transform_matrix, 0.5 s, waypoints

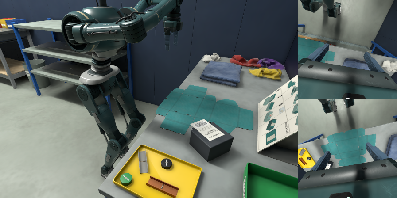R 414 43 1118, 0 0 -100, 0 100 0, 110. L 279 359 1106, 0 0 -100, 0 100 0, 110. Base. Camera 730 -848 1341, -39 77 -50, 89 45 0
right matrix: -1.000 0.000 0.000 0.414 0.000 1.000 0.000 0.043 0.000 0.000 -1.000 1.118; gripper: 0.110
left matrix: -1.000 0.000 0.000 0.279 0.000 1.000 0.000 0.359 0.000 0.000 -1.000 1.106; gripper: 0.110
base: 0.000 0.000 0.000

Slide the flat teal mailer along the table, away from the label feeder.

left matrix: -0.959 -0.211 0.189 0.403 -0.261 0.919 -0.295 0.378 -0.111 -0.332 -0.937 1.031
